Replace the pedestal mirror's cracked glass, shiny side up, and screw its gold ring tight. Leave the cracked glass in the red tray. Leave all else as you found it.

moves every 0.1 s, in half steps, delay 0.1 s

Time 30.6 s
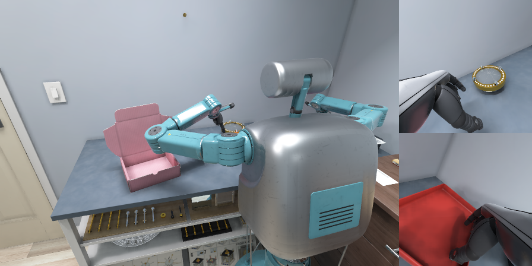C529 R693656555500600509598498520044t515506625i515587626m506544574e699602480 L527630507536593510527500404049t515497624i515409625m506456575e459607436

R503502466
R499502460t499500500
R496502450
R492502440
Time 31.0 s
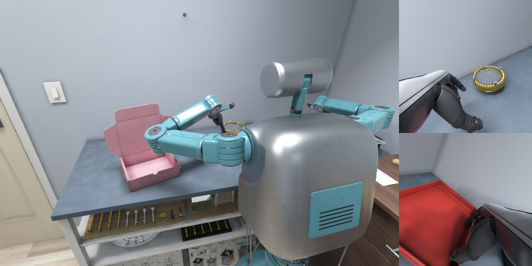C529 R693656548500600510598498520044t516506625i516587626m506544574e703601475 L527630507536593510527500404049t515497624i515409625m506456575e459607436

R492502436498500500500t498500500
R492502436t499503500i500498500
R492502434t500508500i500493500m500500497
R492502436t500513499i500488499
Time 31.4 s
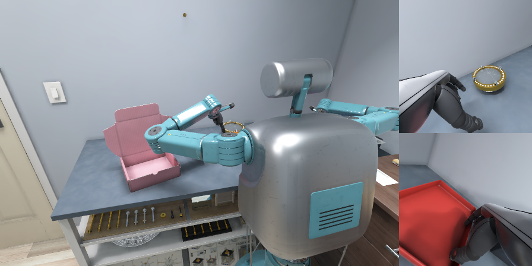C529 R692656534500600509598498520043t515507625i516586626m506544574e708600467 L527630507536593510527500404049t515497624i515409625m506456575e459607436

R492500448t500510500i500491500m500500497
R493498466t499503500i500498500m500500497
R496490488t500496500i500504500m500500497
R496478504t500494500i500506500m500500497
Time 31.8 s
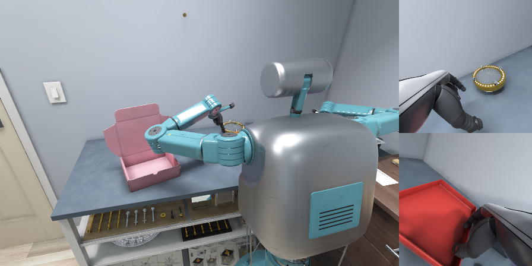C529 R690656525500600509598498520029t515517624i516577626m506544570e711598460 L527630507536593510527500404049t515497624i515409625m506456575e459607436

R498462510t500494500i500506500m500500497
R498448510m500500505
R500438508t500494500i500505500
R500438506
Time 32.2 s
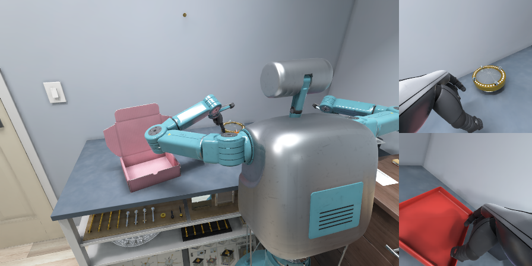C529 R690647527500600509598498520038t515510624i516583626m506544570e711597461 L527630507536593510527500404049t515497624i515409625m506456575e459607436

R500452504m500500503
R498468502m500500501
R498484500
hold
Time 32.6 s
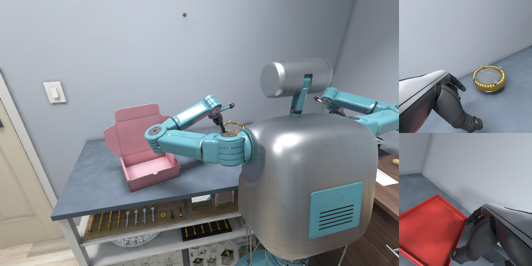C529 R689638527500600509598498520044t516506624i515587626m506544574e710596461 L527630507536593510527500404049t515497624i515409625m506456575e459607436

hold
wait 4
R492494502500498500500t500506500i500495500 L502494502t500494500i501506500
R480490501500494500500t500511500i500490500 L504490506500502500500t500489500i501512500
R460488503502488502500t500512500i500489500 L506488512500504498500t500488500i500512500
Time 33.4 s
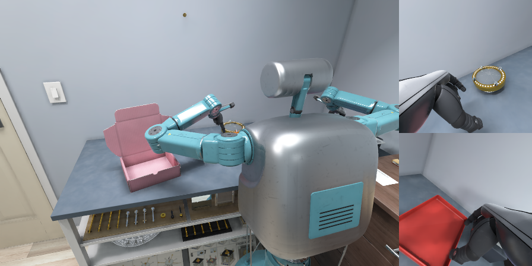C529 R688637527500600509598498521041t516508624i516584626m506544574e710596462 L527629507536593510527500404045t515495624i515412625m506456575e459607436

R440488504502484502500t500511500i500490500 L507488518500506498500t500489500i500512500
R418490503502478502500t500508499i500491499m500500499 L511490524500510498500t500490500i500505500
R402492504502472504500t500498500i500498500m500499500e476498545 L515492531500512498500t500497500i500505500
R392492504502470504500t500501500i500499500m500500501 L517494533500510496500t500498500i500503500e513494523
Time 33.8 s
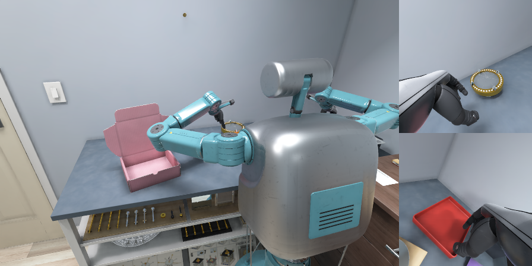C529 R677635528498599510595499531023t515520624i516573626m506544574e708597467 L529627510538592508522499403027t515483624i515424625m506456575e461606439

R388492506504470504500t500510499i501488498m500500499 L517494533500510496500t500502500i500501500
R386496506504468504500t500501500i499500500m500501500 L517496533500512496500t501491498i501510498m500500498
R386498506502468506500t499500500i499502500e452494558 L517500535500512496500t500498500i500501500m500500499
R386500506502468506500m500500501e446476556 L517502535500512496500t500493499i500507499
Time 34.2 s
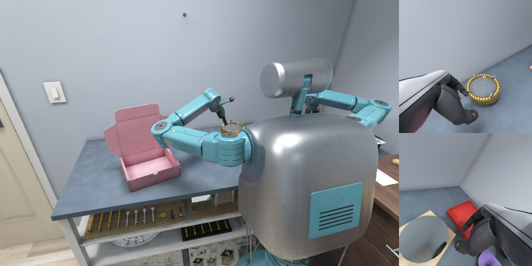C529 R653633529493599512586500552014t516525624i516566625m506544573e700597479 L532626517540591504514499401023t515481624i516427625m506456574e464606444

R386498506504470504500t500498500e444466554 L517502535500512496500t499502501i499496501m500500501
R388500504504468504500e438464550 L517502535500512496500
R388500506502468506500e434466546 L517504535500512496500
R388500506502468506500e434474542 L517506533502512496500i500499500
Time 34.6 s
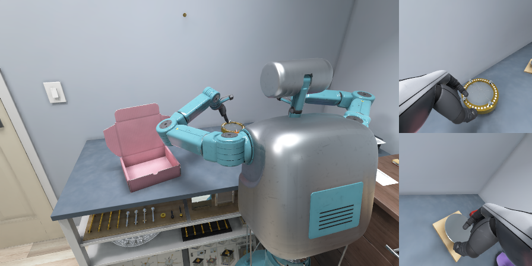C529 R626633530487599511569501572022t515521624i515572625m506544574e687591491 L536626525544590500504498400020t515478624i515428625m506456574e468606449

R386502506504468504500e428486541 L519506533502510496500
R386502506504468504500e429494537 L519508535500510496500
R386504506504470506500e427500533 L517512535500512496500
R386504506504470506500e427502529 L517514535500512496500
